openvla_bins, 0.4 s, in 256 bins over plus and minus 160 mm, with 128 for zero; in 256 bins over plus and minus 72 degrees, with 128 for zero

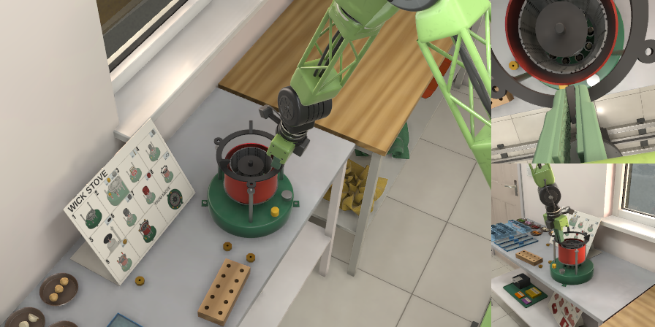R 74 4 1663, -21 55 81, 49 -66 57, 8. Base. Camera 1445, 0 -66 -75

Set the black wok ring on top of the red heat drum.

128 135 136 128 128 128 0 128 128 128
